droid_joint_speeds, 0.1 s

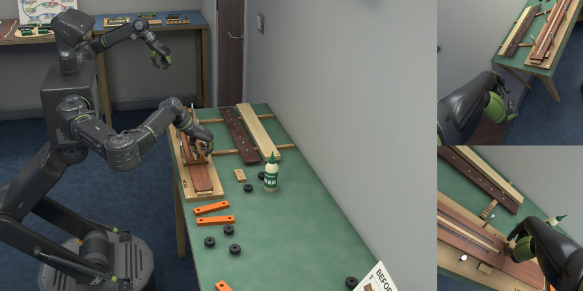R joints 92 63 -88 124 -120 74 -117, 464 -229 66, 0 -1 -100, 100 3 0, 5, tips 15 32 124, 16 62 125, 7 43 73, -10 41 64, -21 39 59. L joints 128 97 -104 107 106 -80 -21, 371 438 153, 0 0 -100, -84 55 0, 7, tips 17 -31 106, 18 -62 108, 6 -44 74, -10 -40 66, -22 -39 60. Torso joints 335. Base. Camera 271 -1687 916, 15 86 -48, 99 -17 0

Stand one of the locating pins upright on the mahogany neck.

[0.12, 0.00, 0.10, -0.02, 0.18, 0.12, -0.08, 0.94, 0.000, 0.000, 0.000, 0.000, 0.000, 0.000, 0.000, 0.000, 0.000, 0.000, 0.000, 0.000, 0.000, 0.000, 0.000, 0.02, -0.10, 0.11, 0.02, -0.01, -0.07, 0.23, 0.93, 0.000, 0.000, 0.000, -0.007, 0.011, 0.000, 0.000, 0.000, 0.000, 0.000, 0.000, 0.000, 0.000, 0.000, 0.000, 0.000, 0.000, 0.000, 0.00]
